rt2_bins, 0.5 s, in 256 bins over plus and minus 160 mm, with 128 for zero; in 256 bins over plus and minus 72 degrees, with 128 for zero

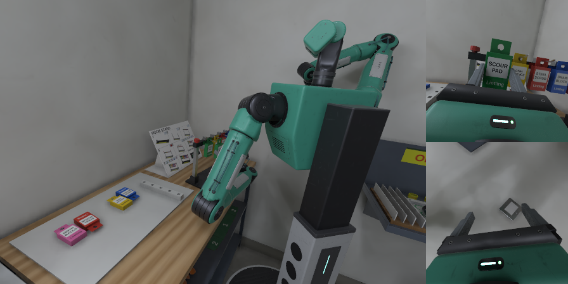R 362 -286 551, 25 -78 -58, 25 63 -74, 110. L 380 272 216, 69 60 39, 66 -75 0, 55. Base. Camera -608 605 608, 91 -27 -31, -25 -96 9

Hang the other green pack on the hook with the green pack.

0 128 128 128 128 128 128 0 139 138 127 129 128 128 134 128 128 128
